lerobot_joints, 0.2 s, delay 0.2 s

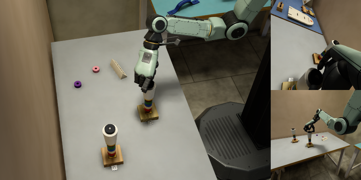R joints 6 17 90 30 -86 -53, 633 57 1006, 0 0 -100, 63 78 0, 29, tips 22 23 129, 22 89 130, 8 52 89, -14 48 80. Torso joints 832. Camera 1012 1035 2228, -20 -61 -77, -95 30 1
{"j1.pos": 5.9, "j2.pos": 17.1, "j3.pos": 90.3, "j4.pos": 30.3, "j5.pos": -85.7, "j6.pos": -53.3, "grip.pos": 25, "thumb_x.pos": 21.8, "thumb_y.pos": 23.0, "thumb_z.pos": 128.7, "index_x.pos": 21.9, "index_y.pos": 89.4, "index_z.pos": 130.3, "middle_x.pos": 8.3, "middle_y.pos": 51.9, "middle_z.pos": 89.3, "ring_x.pos": -13.8, "ring_y.pos": 48.4, "ring_z.pos": 79.9, "t1.pos": 832.2}

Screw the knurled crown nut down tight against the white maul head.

{"j1.pos": 6.9, "j2.pos": 23.2, "j3.pos": 81.0, "j4.pos": 36.0, "j5.pos": -94.2, "j6.pos": -71.4, "grip.pos": 19, "thumb_x.pos": 21.8, "thumb_y.pos": 28.0, "thumb_z.pos": 128.7, "index_x.pos": 22.4, "index_y.pos": 83.8, "index_z.pos": 130.3, "middle_x.pos": 8.3, "middle_y.pos": 52.0, "middle_z.pos": 89.0, "ring_x.pos": -13.7, "ring_y.pos": 48.4, "ring_z.pos": 79.2, "t1.pos": 832.2}
